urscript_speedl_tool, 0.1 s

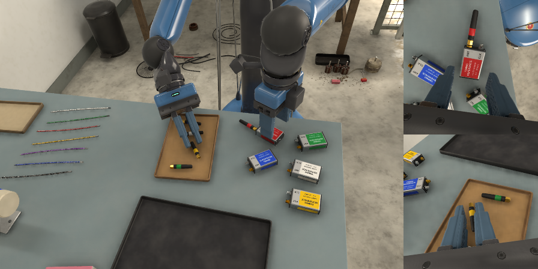R -85 510 403, 30 54 -79, -93 0 -36, 16. L 100 490 417, 0 100 0, 68 0 73, 50. Camera 542, -10 77 63, 99 12 0

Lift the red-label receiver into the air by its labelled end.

speedl(in_tool([0.008, -0.001, -0.011, 0.00, 0.00, 0.00]), a=5) # right
rq_move(210) # right
speedl(in_tool([0.005, 0.000, 0.022, 0.00, 0.00, 0.00]), a=5) # left
rq_move(120) # left
